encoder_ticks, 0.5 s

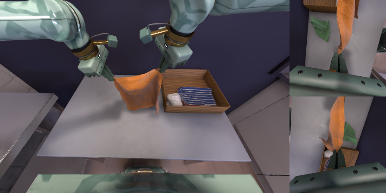R joints 129 29 -102 111 -104 88 -62, 462 -65 1114, 27 13 -95, 85 43 30, 3. L joints 124 46 -105 117 125 -82 -3, 462 142 1070, 19 -23 -95, -97 9 -21, 2. Torso joints 309. Base. Head 0 52. Camera 153 0 1337, 62 0 -79, 0 -100 0
3514,2381,892,3316,869,3048,1342,3,3455,2571,856,3380,3473,1115,2009,2,309,0,0,2048,2048,2640

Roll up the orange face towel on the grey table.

3482,2384,892,3311,838,3046,1551,1,3510,2533,828,3359,3479,1058,2092,0,309,0,0,2048,2049,2639
